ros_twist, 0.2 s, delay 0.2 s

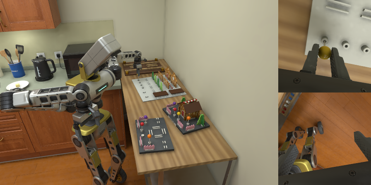R 288 -319 302, 0 0 -100, 0 -100 0, 110. L -54 719 77, 0 0 -100, 70 -71 0, 23. Base. Camera 851 -803 914, -44 74 -51, 87 49 -3

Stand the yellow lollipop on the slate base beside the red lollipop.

right_twist: {linear: {x: 0.000, y: 0.000, z: 0.000}, angular: {x: 0.00, y: 0.00, z: 0.00}}
right_gripper: {position: 0.110}
left_twist: {linear: {x: 0.116, y: -0.050, z: 0.034}, angular: {x: 0.00, y: 0.00, z: 0.00}}
left_gripper: {position: 0.019}
cmd_vel: {linear: {x: 0.000, y: 0.000}, angular: {z: 0.00}}
